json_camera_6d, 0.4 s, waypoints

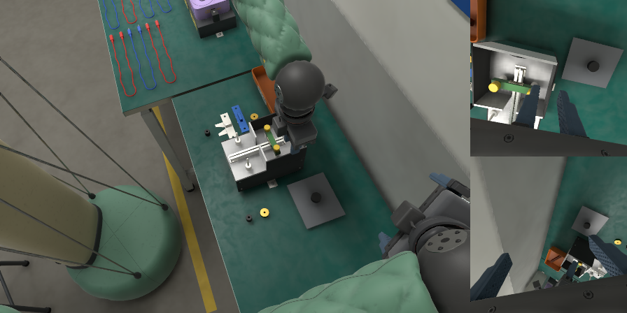R 271 83 503, 26 -14 96, -52 81 26, 110. L 133 -31 769, 9 46 88, 33 82 -46, 26. Base. Camera 836, -10 -46 -88
{"right": {"position": [0.271, 0.083, 0.503], "rotation": [0.811, 0.569, -0.136, -0.524, 0.810, 0.263], "gripper": 0.110}, "left": {"position": [0.133, -0.031, 0.769], "rotation": [0.940, -0.331, 0.078, 0.328, 0.825, -0.460], "gripper": 0.026}, "base": [0.000, 0.000, 0.000]}

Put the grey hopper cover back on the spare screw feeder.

{"right": {"position": [0.271, 0.083, 0.502], "rotation": [0.811, 0.568, -0.136, -0.524, 0.810, 0.263], "gripper": 0.110}, "left": {"position": [0.190, 0.054, 0.774], "rotation": [0.940, -0.333, 0.074, 0.328, 0.824, -0.462], "gripper": 0.026}, "base": [0.000, 0.000, 0.000]}
